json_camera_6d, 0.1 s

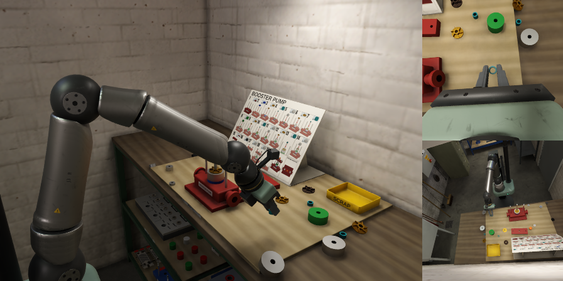R 165 185 910, 50 66 57, 52 29 -80, 18. Base. Camera 597, -1 -94 -35
{"arm": {"position": [0.165, 0.185, 0.910], "rotation": [0.692, -0.694, 0.198, 0.522, 0.293, -0.801], "gripper": 0.018}, "base": [0.000, 0.000, 0.000]}

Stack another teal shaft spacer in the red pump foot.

{"arm": {"position": [0.150, 0.134, 0.916], "rotation": [0.693, -0.693, 0.200, 0.522, 0.291, -0.802], "gripper": 0.014}, "base": [0.000, 0.000, 0.000]}
